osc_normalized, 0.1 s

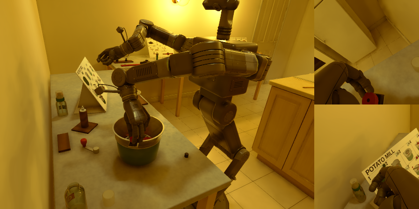R 526 -297 332, 74 20 -64, 25 -97 0, 27, tips 16 17 106, 16 76 107, 6 44 74, -10 40 66, -22 39 60. L 516 172 170, 0 0 -100, 12 -99 0, 20, tips 16 -28 124, 24 -63 125, 6 -64 125, -10 -42 57, -22 -42 51. Base. Camera 722 721 584, -43 -80 -43, -89 45 5

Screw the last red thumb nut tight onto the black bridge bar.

[0.000, 0.000, 0.000, 0.000, 0.000, 0.000, 0.43, 0.000, 0.000, 0.000, 0.000, 0.000, 0.000, 0.000, 0.000, 0.000, 0.000, 0.000, 0.000, 0.000, 0.000, 0.000, 0.001, -0.006, -0.001, -0.004, -0.006, -0.328, 0.88, 0.000, 0.000, 0.000, 0.000, 0.000, 0.000, 0.000, 0.000, 0.000, 0.000, 0.000, 0.000, 0.000, 0.000, 0.000, 0.000, 0.000, 0.000]
